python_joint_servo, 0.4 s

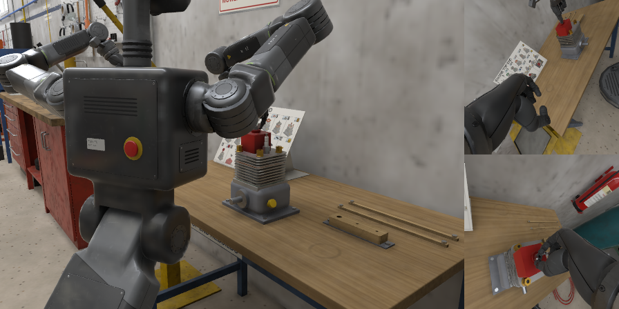R joints 131 18 -113 110 -77 103 -28, 411 -119 1028, 0 0 -100, 32 -95 0, 3, tips 15 35 124, 16 62 125, 7 44 67, -10 40 59, -21 40 54. L joints 139 76 -110 96 125 -83 -36, 413 363 1113, 0 0 -100, -50 87 1, 12, tips 17 -28 106, 17 -67 108, 6 -43 74, -10 -40 66, -21 -39 59. Torso joints 252. Base. Camera -688 -572 1233, 87 42 -24, 43 -90 -1
right.servo_j([2.292, 0.317, -1.977, 1.920, -1.339, 1.800, -0.496])
right.gripper.move(0.003)
right.move_thumb(0.015, 0.035, 0.124)
right.move_index(0.016, 0.062, 0.125)
right.move_middle(0.007, 0.044, 0.067)
right.move_ring(-0.010, 0.040, 0.059)
right.move_little(-0.021, 0.040, 0.054)
left.servo_j([2.423, 1.331, -1.918, 1.677, 2.189, -1.447, -0.636])
left.gripper.move(0.012)
left.move_thumb(0.017, -0.028, 0.106)
left.move_index(0.017, -0.067, 0.108)
left.move_middle(0.006, -0.043, 0.074)
left.move_ring(-0.010, -0.040, 0.066)
left.move_little(-0.021, -0.039, 0.059)
torso.move(0.252)
base.move(0.000, 0.000, 0.000)

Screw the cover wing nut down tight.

right.servo_j([2.222, 0.226, -2.072, 1.540, -0.874, 1.924, 0.164])
right.gripper.move(0.000)
right.move_thumb(0.016, 0.041, 0.122)
right.move_index(0.016, 0.056, 0.124)
right.move_middle(0.007, 0.045, 0.064)
right.move_ring(-0.010, 0.041, 0.057)
right.move_little(-0.021, 0.041, 0.052)
left.servo_j([2.424, 1.332, -1.918, 1.680, 2.189, -1.447, -0.634])
left.move_index(0.017, -0.066, 0.108)
left.move_middle(0.006, -0.043, 0.073)
left.move_ring(-0.010, -0.041, 0.065)
left.move_little(-0.021, -0.040, 0.059)
